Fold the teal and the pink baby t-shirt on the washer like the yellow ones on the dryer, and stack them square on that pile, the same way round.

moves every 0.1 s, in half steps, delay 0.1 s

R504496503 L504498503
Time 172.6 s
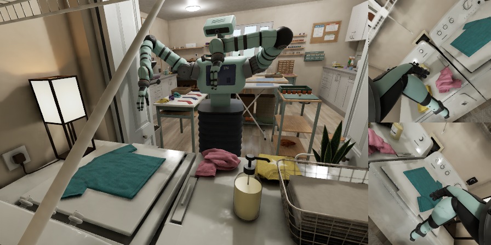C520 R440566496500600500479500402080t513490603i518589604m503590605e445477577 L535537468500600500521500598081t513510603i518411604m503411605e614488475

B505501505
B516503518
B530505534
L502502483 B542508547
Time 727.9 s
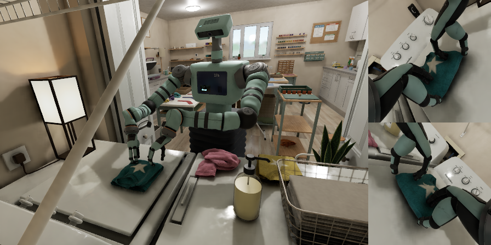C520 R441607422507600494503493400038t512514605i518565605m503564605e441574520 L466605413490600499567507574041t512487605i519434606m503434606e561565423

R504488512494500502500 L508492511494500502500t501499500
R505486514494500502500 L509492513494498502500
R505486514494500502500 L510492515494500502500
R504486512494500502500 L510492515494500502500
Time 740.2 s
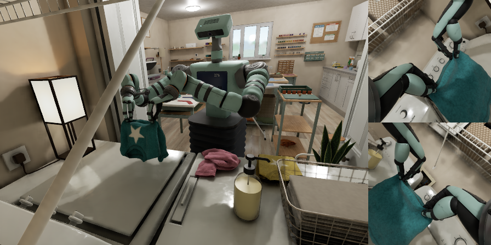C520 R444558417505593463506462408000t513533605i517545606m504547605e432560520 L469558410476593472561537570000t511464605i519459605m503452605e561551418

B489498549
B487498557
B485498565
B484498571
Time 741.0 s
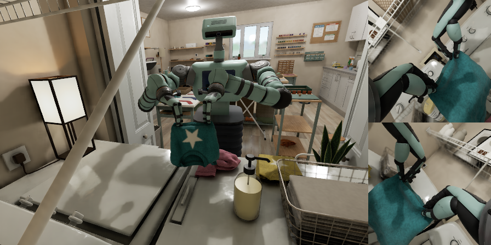C520 R497558398518593467541462417000t514533605i517545606m504546605e445560490 L522558401488593464530538588000t511464604i519459605m503452605e602551441

B484497571
B485498565
B486499558
B488499549
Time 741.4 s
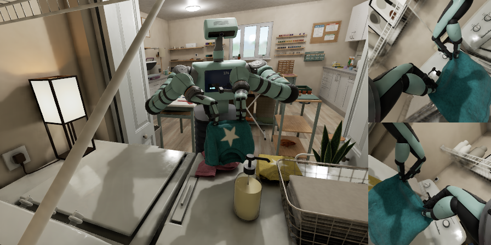C520 R527558396525593471557462427000t514533605i517545606m504546605e458560474 L551558404496593463511538592000t511463605i519459605m503452605e622551461

B491499539
B494499527
B496499515
hold
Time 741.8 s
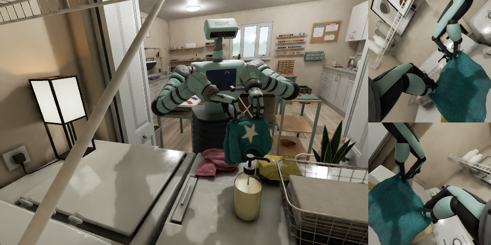C520 R543558398528593474565462434000t514533605i517545606m504546605e466560467 L566557409499593462501538593000t511463605i519459605m503452605e631551475

L500498502
hold
hold
hold
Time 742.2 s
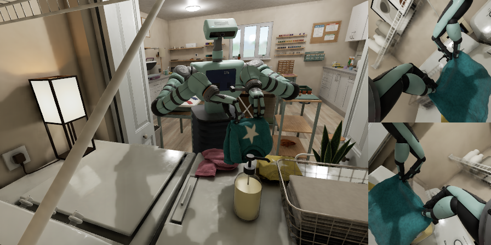C520 R543558398528593474565462434000t514533605i517545606m504546605e467560467 L566558409500593462501538593000t511463605i519459605m503452605e631551476

hold
hold
hold
hold
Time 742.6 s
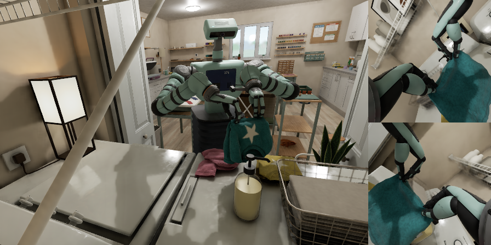C520 R543558398528593474565462434000t514533605i517545606m504546605e467560467 L566558409500593462501538593000t511463605i519459605m503452605e631551476

hold
hold
hold
hold
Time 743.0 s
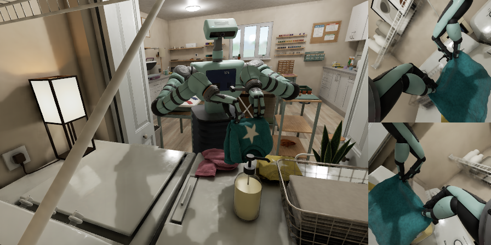C520 R543558398528593474565462434000t514533605i517545606m504546605e467560467 L566558409500593462501538593000t511463605i519459605m503452605e631551476

hold
hold
hold
R506496503498504500500 L506496499498504500500
R512496504498508500500 L513496496498508500500
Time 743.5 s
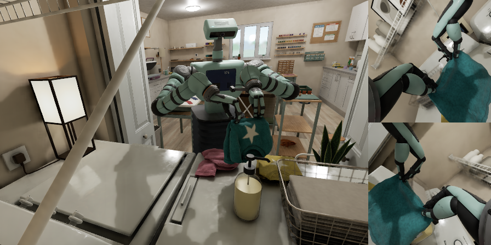C520 R543558398528593474565462434000t514533605i517545606m504546605e467560467 L566558409500593462501538593000t511463605i519459605m503452605e631551476

R516498504498510500500 L519498494498510500500
R518498504498512500500 L519498492498512500500
R518498504496514501500 L521498491498514500500
R520496503496516501500 L523498491496514499500
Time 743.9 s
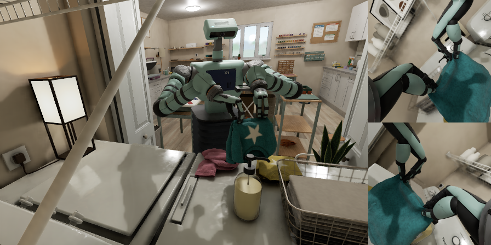C520 R546558398526592470559461429000t514533605i517545606m504546605e469562467 L569558406497592461509539592000t511463605i519459605m503452605e636550477

R522496503496516499500 L526498489496516499500
R524498503494518499500 L526498485496518499500
R526498501494520499500 L526498483496518499500
R528498502496520499500 L528500484496520499500
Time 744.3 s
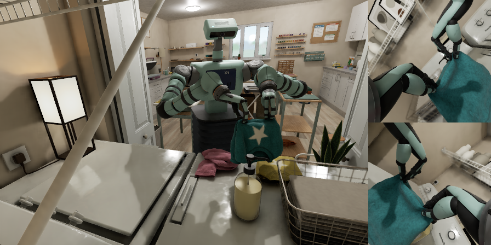C520 R550558398521591464549458423000t514533605i517545606m504546605e474563466 L574558403492591459521542588000t511463605i519459605m503452605e643549480

R528500500496520499500 L531500482496520499500
R529500498494522499500 L531500482494520499500
R530500500494522499500 L531500480494522499500
R530500500494522499500 L531500480494522499500
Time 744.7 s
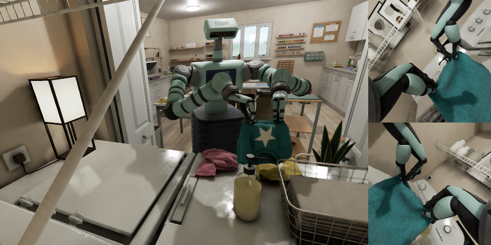C520 R556559397516589458536455418000t513533605i517545606m504546605e482566465 L581559398487590458535544583000t511463605i519459605m503452605e649548483

R531500496494522501500 L533500480494522501500
R533500496492520501500 L533502478494520501500
R537502495492518501500 L535502478494520501500
R539502493492516501500 L537502479492518501500
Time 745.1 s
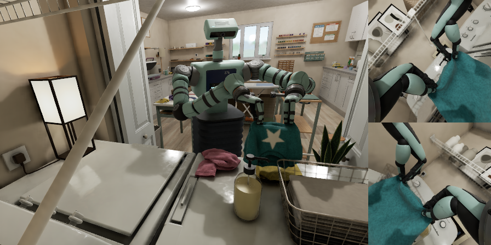C520 R564559395509587452523451416000t513533605i517545606m504546605e493567465 L588560393479588457547548574000t511463605i519460605m503452605e654546485

R535502493492516501500 L537502479492516501500
R533504494492516501500 L533502478492516501500
R527504494494516501500 L525502479492516501500
R519506492494514503500 L517504478492514501500
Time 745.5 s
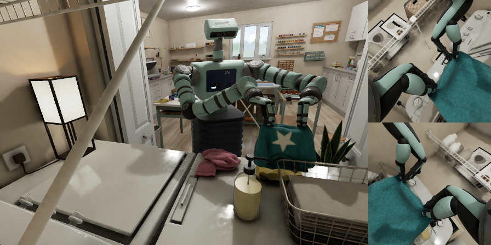C520 R572561393502584447513447416000t513533605i517545606m504546605e504566465 L596561388472585455555553565000t511463605i519460605m503451605e656544486

R509506491492510503500 L507506479492512499500
R503506490492508501500 L499508480492510501500
R498508488492506501500 L497510479492508501500
R494510483494506501500 L495510479492506501500
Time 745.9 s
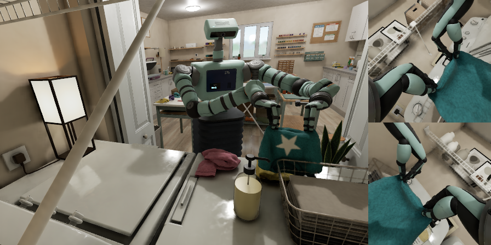C520 R574563390496581442507443418000t513533605i517545606m504546605e510565465 L598563382467582453560557557000t511463605i519460605m503451605e651548484

R494510481494506501500 L494510481494504501500
R496508485494504501500 L494510485494502501500
R497502494 L495504491
R496498499
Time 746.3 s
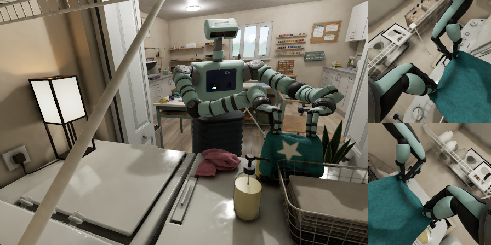C520 R573566386493579439505439421000t513533605i517545606m504546605e511564465 L597566378465579450561560552000t510463605i519460605m503451605e644552481

R498496502500500500500
R497496504
hold
hold
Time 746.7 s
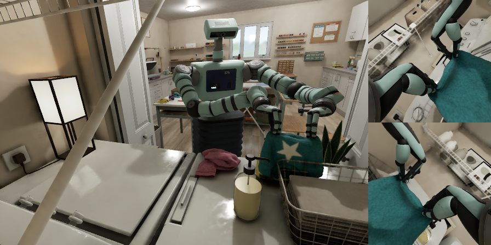C520 R573565386493579439505439421000t513533605i517545606m504546605e511564465 L597566377465579450561560552000t510463605i519460605m503451605e643552481

L496494503
R496496503 L495494505500502500500
R496496503
hold
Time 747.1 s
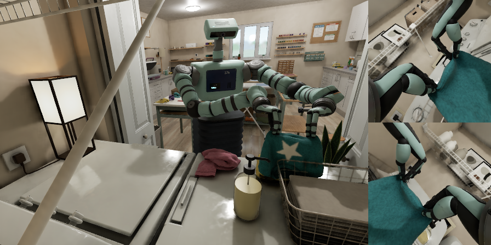C520 R573565386493579439505439421000t513533605i517545606m504546605e510564465 L597565377465579450561560552000t510463605i519460605m503451605e643552481

hold
hold
hold
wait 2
R496502501e497494496 L496502503
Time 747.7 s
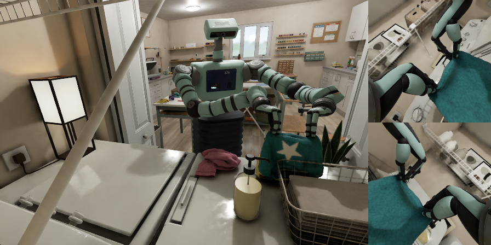C520 R573565386493579439505439421000t513533605i517545606m504546605e510564465 L597565378465579450561560552000t510463605i519460605m503451605e643552481

R496508501 L494508501
R494514499 L494512499
R494516499 L494514501
R494516499 L494518501
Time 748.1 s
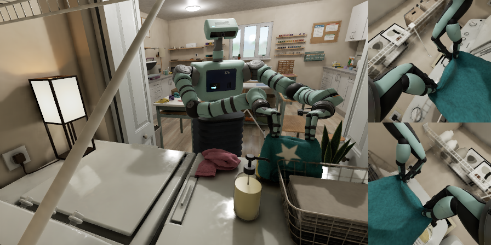C520 R572568386493579439505439421000t513533605i517545606m504546605e509565465 L596568377465579450561560552000t510463605i519460605m503451605e642553481

R494518501 L494516501
R494516501 L494512501
R494510501 L494510501
hold
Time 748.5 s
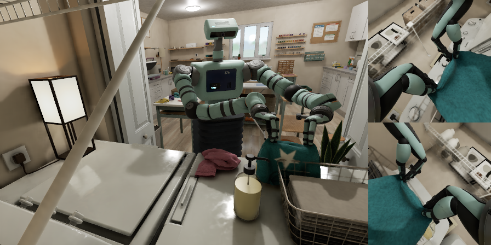C520 R572572385493579439505439421000t513533605i517545606m504546605e509566466 L595572376465579450561560552000t510463605i519460605m503451605e640555480

R498498502 L497498504500500498500
hold
L499496504
hold
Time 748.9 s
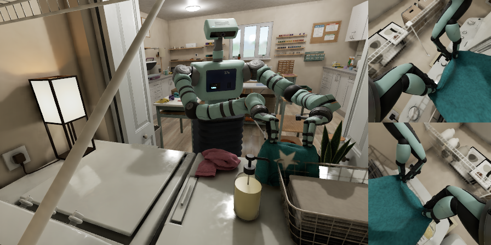C520 R571573385493579439505439421000t513533605i517545606m504546605e508566466 L595573376465580450562559552000t510463605i519460605m503451605e639555480

hold
hold
hold
hold
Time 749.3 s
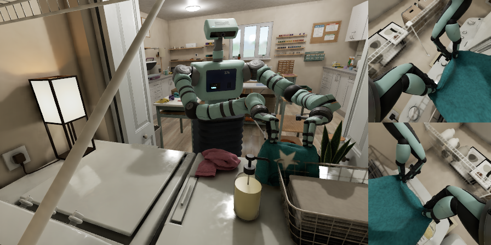C520 R571573385493579439505439421000t513533605i517545606m504546605e508566466 L595573376465580450562559552000t510463605i519460605m503451605e639555480

hold
hold
hold
hold
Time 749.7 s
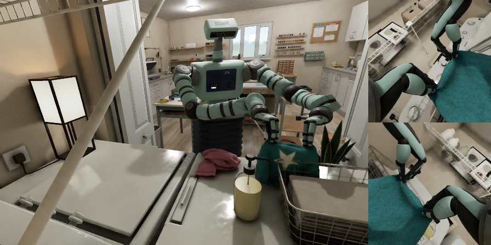C520 R571573385493579439505439421000t513533605i517545606m504546605e508566466 L595573376465580450562559552000t510463605i519460605m503451605e639555480

hold
hold
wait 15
R502498512 L502498512
R505500521 L507500521
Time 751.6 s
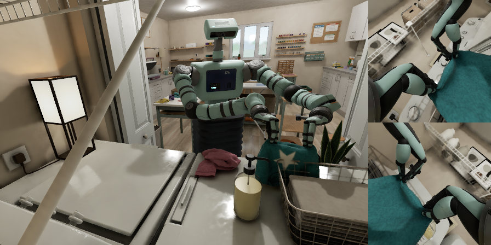C520 R572573385493579439505439421000t513533605i517545606m504546605e508566466 L595573377465580450562559552000t510463605i519460605m503451605e639555480

R508502527 L508502529e530508518
R510504532 L510502532
R510506534 L512504534
R511508536502500500500 L511506536
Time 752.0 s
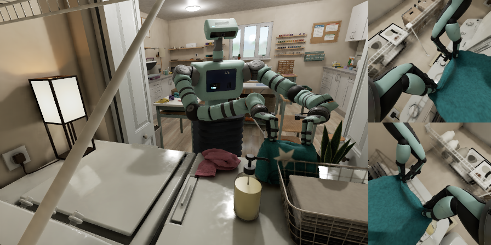C520 R574574391493579439505439421000t513533605i517545606m504546605e509569468 L597574382465580450561559552000t510463605i519460605m503451605e646557484

R511510536e509512511 L511510538
R511510536e507512511 L513512538502500500500
R511514538502500498500e508516513 L511514538
R513518540504500499500e510518515 L511518538502500498500
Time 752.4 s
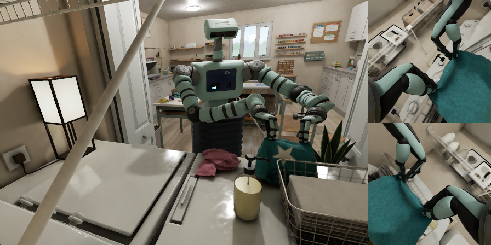C520 R577577399493580440505440420000t513533605i517545606m504546605e511573471 L601577390466580451561559553000t510463605i519460605m503451605e654560491

R511520538 L511520538504500499500
R511522536504502499500 L511522538
R511522536 L509522536504502499500
R510524534504500499500 L509522536
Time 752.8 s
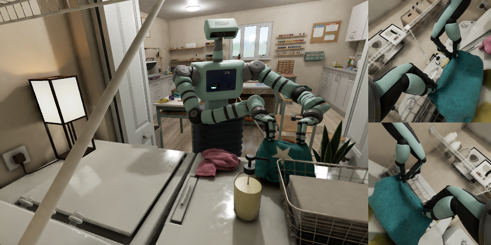C520 R580583407493581442504443418000t513533605i517545606m504546605e513578475 L604583398466581452561557554000t510463605i519460605m503451605e660562497

R508526531 L510524534504500499500
R508526529502500498500 L508526529504500499500
R506526527504500499500 L506526527504500499500
R507526525504500499500 L506526527
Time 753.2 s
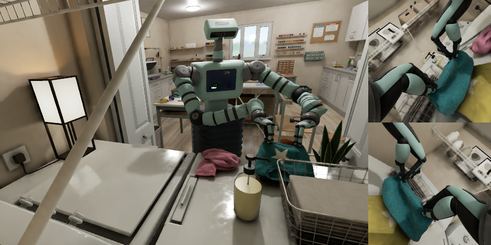C520 R583589413494583444504444417000t513533605i517545606m504546605e514582480 L606589405467583455562555556000t510463605i519460605m503451605e663564503

R507524525504500499500 L507524523502500498500
R505522521 L505522521504500499500
R504522519502500498500e499504506 L504522519
R504522517502500498500 L502520516502502498500
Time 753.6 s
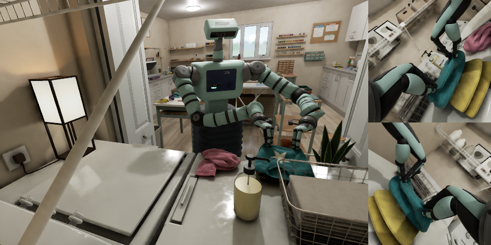C520 R584595418495584446503446416000t513533605i517545606m504546605e515585483 L608595409468584457562553557000t510463605i519460605m503451605e665567507

R502518512502500498500 L500516512
R501512510e498500498 L501514510502500498500
R499506508e497496494 L501506508
L499500504
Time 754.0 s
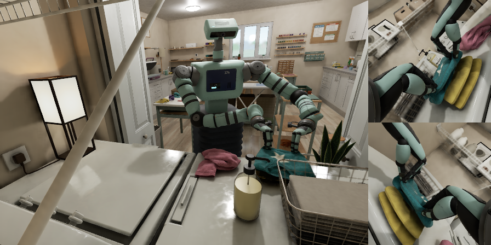C520 R585599420496585447503447415000t513533605i517545606m504546605e515585484 L609599412468585458563552558000t510463605i519460605m503451605e665568509

hold
hold
R497488496 L495486495
R493478489 L493476489
R490472485 L492470485498500500500
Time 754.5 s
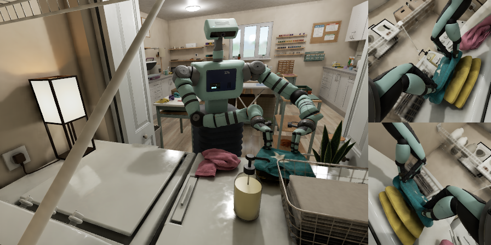C520 R585598420496585447503447415000t513533605i517545606m504546605e515585483 L609599411468585458563552558000t510463605i519460605m503451605e665568509

R490470485 L490468485
R490468483498500502500 L488466482e497480477
R489466480 L489464480498500500500e495478475
R489464478498500500500 L487462476
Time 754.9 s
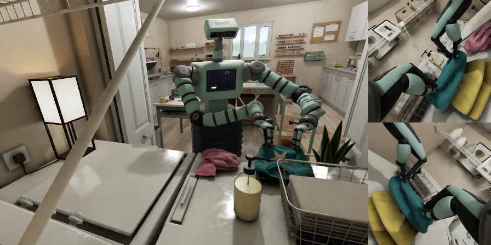C520 R584593416495585447503447415000t513533605i517545606m504546605e514583481 L607592407468585458563552557000t510463605i519460605m503451605e665564505

R489462474 L487458474
R488462472 L486458470
R484460468 L485458464
R483458463e494470471 L481456459
